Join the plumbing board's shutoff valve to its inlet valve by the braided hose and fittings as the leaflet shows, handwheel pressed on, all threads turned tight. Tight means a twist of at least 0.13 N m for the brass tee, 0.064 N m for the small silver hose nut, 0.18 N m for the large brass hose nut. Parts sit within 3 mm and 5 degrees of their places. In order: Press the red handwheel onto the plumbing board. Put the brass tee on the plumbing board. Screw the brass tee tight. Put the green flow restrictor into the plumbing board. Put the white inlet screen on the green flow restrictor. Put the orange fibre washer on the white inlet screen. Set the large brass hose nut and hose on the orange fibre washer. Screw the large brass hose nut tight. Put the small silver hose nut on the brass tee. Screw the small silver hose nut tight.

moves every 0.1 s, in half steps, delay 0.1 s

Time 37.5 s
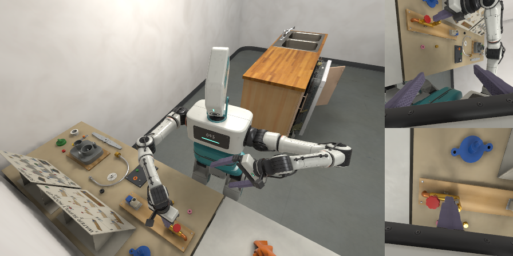C541 R458737349500600501417500555000e434676420 L521684379428563531442422523128e638660382

R454500525
R461500535e453496534
R484502543e456498534
R506500547e465498527
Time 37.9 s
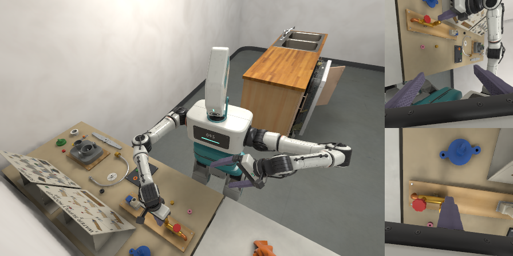C541 R449737353500600500417500555000e426676425 L521684379428563531442422523128e638660382

R527500545e475498523
R536500536
R544500513
R549500492
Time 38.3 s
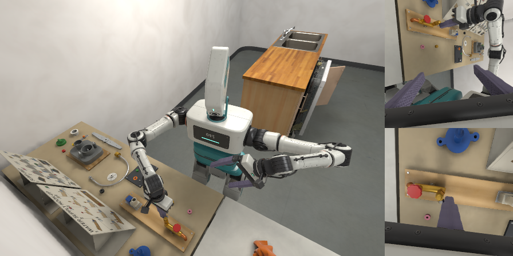C541 R453737362500600499417500555000e420676430 L521684379428563531442422523128e638660382

R549500475
R539500465
R513500456
R491500453
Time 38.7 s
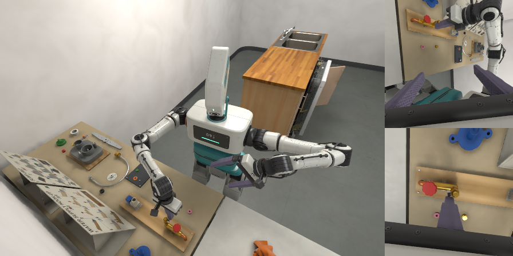C541 R462737358500600500417499555000e427676424 L521684379428563531442422523128e638660382

R473500455
R466500463
R458502486
R451502508
